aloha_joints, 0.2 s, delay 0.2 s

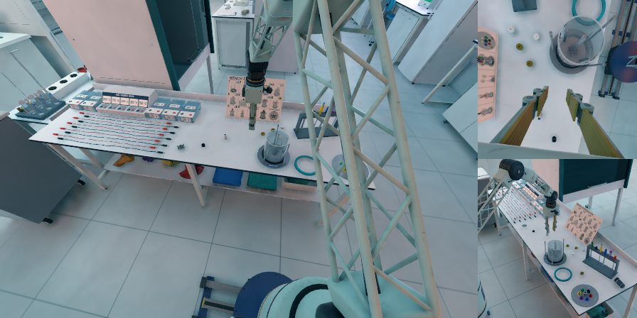R joints -19 49 87 0 45 108, 857 288 214, -2 -1 -100, -100 -3 2, 51. Torso joints 241. Base. Camera 55 223 865, 62 11 -78, 18 -98 0
[-0.337, 0.862, 1.511, -0.007, 0.787, 1.887, 0.29, 0.241, 0.000, 0.000, 0.000]

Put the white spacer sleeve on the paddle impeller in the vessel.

[-0.418, 0.977, 1.345, 0.003, 0.826, 1.961, 0.27, 0.241, 0.000, 0.000, 0.000]
